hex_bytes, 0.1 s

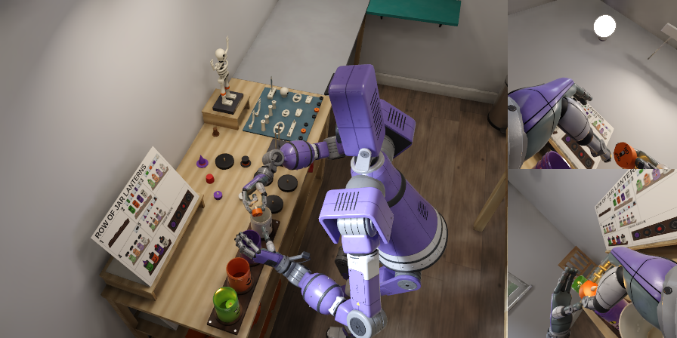R -65 1324 912, 18 24 -96, -98 0 -18, 18, tips 15 24 124, 15 69 125, 7 45 63, -10 43 56. L -78 1327 814, -47 -24 85, 70 49 53, 96, tips 15 9 124, 21 -103 125, 4 -103 125, -13 -103 122. Base. Camera 1552, -4 77 64, 100 6 0

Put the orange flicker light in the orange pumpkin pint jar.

800800800800800800F9A8008008008008008008008008008008008008177B07D98457AB7C6013800800800800800800800800800800800800800800800
